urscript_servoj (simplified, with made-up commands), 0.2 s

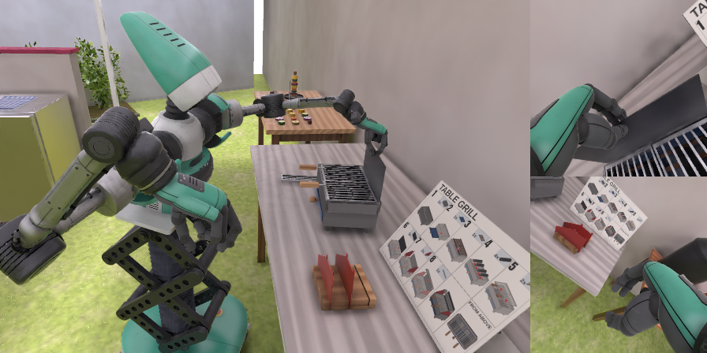R joints 141 102 -87 107 -74 100 167, 345 -457 365, 0 0 -100, 91 42 0, 32, tips 15 23 124, 24 71 126, 6 71 125, -10 41 66, -21 40 60. L joints 98 57 -76 91 57 -73 48, 646 311 251, 14 4 -99, -96 -22 -14, 0, tips 15 -41 124, 25 -51 125, 6 -52 125, -10 -42 57, -22 -42 51. Torso joints 227. Base. Camera 543 -854 709, -22 86 -45, 97 26 2
right: servoj([2.4662, 1.7812, -1.5149, 1.8646, -1.2829, 1.7416, 2.9174])
right: rq_move(169)
right: set_thumb([0.015, 0.023, 0.124])
right: set_index([0.024, 0.071, 0.126])
right: set_middle([0.006, 0.071, 0.125])
right: set_ring([-0.010, 0.041, 0.066])
right: set_little([-0.021, 0.040, 0.060])
left: servoj([1.7099, 0.9921, -1.3181, 1.5944, 0.9869, -1.2785, 0.8407])
left: rq_move(255)
left: set_thumb([0.015, -0.041, 0.124])
left: set_index([0.025, -0.051, 0.125])
left: set_middle([0.006, -0.052, 0.125])
left: set_ring([-0.010, -0.042, 0.057])
left: set_little([-0.022, -0.042, 0.051])
set_torso([0.227])
set_base([0.000, 0.000, 0.0000])

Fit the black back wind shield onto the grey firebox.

right: servoj([2.4666, 1.7829, -1.5144, 1.8652, -1.2827, 1.7422, 2.9165])
right: set_middle([0.006, 0.070, 0.125])
right: set_ring([-0.010, 0.041, 0.065])
left: servoj([1.7032, 0.9909, -1.3187, 1.5919, 0.9825, -1.2729, 0.8429])
left: set_thumb([0.020, -0.075, 0.104])
left: set_index([0.019, -0.035, 0.116])
left: set_middle([0.005, -0.035, 0.114])
left: set_little([-0.021, -0.041, 0.052])
set_base([0.000, 0.000, -0.0002])
